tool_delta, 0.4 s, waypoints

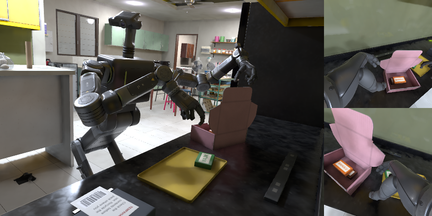R 148 245 886, 28 91 30, 76 -1 -65, 69, tips 15 5 125, 24 89 125, 6 88 125, -10 41 66, -21 39 60. L 434 88 1153, -48 74 -47, -70 0 72, 60, tips 15 -9 124, 24 -84 126, 6 -84 125, -10 -40 66, -21 -39 60. Base. Camera 371, 2 23 97, 100 -8 0

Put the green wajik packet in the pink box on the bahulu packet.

R391629494517494463499t500500500i500499500m500500500r500500500l500500500 L499499500500500500500t500500500i500500500m500500500r500500500l500500500 B500500500
